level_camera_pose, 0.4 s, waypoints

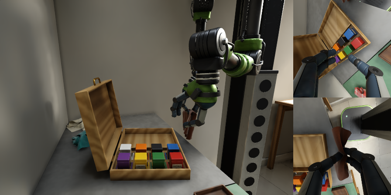R 226 251 771, 0 100 1, 100 0 8, 0, tips 0 -7 143, 12 7 145, -12 7 145. L 115 178 479, -36 82 44, 52 57 -63, 30, tips 0 24 145, 12 -23 146, -12 -23 147. Base. Camera 399, 0 22 98, 100 0 0
R557563443500600501600500508000t500500500i500500500m500500500 L529544370464582544552557437030t500500500i500500500m500500500 B500500500

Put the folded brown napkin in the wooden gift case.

R559579439501600500598499522000t500502499i500499499m500498499
